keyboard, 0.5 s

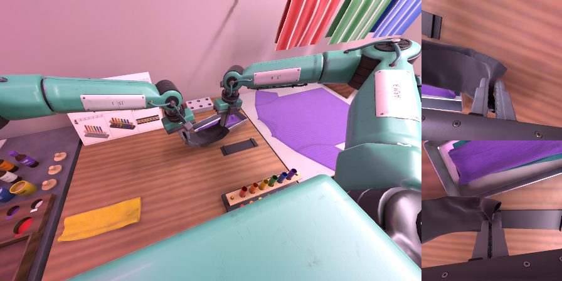R 59 452 479, -12 99 -6, 89 14 42, 3. L -107 449 391, 11 99 6, -89 13 -43, 10. Base. Camera 1418, 0 77 64, 100 0 0

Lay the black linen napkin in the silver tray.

R> d30 f1 w64 q3 z2 L> d34 w56 q3 x2
